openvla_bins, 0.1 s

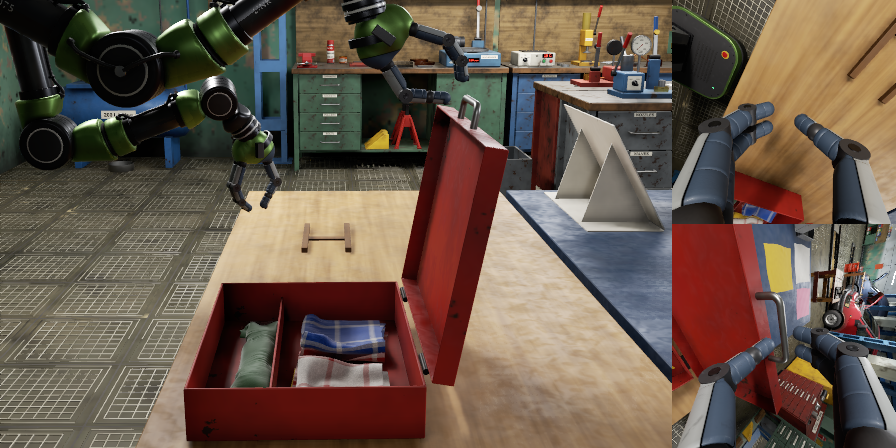R 159 -196 1109, 82 56 16, 58 -79 -21, 21, tips 0 -19 145, 12 18 147, -12 19 147. L -171 -46 1674, 0 96 27, 88 -13 45, 22, tips 0 20 145, 12 -19 147, -12 -19 146. Base. Camera 545, 0 -96 -27

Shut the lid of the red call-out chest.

131 131 129 128 128 128 42 128 128 128 128 128 128 128 128 128 128 128 128 128 128 128 46 128 128 128 128 128 128 128 128 128 128 128 128
